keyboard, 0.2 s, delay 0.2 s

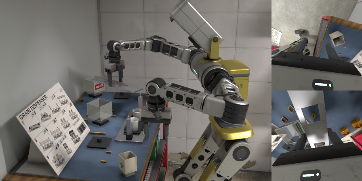R -132 647 1874, -1 100 0, 66 1 75, 72. L 64 651 1219, 0 100 0, -98 0 20, 66. Base. Camera 1628, -1 35 94, 100 3 0

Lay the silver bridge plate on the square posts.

R> d8 s13 e4 x10
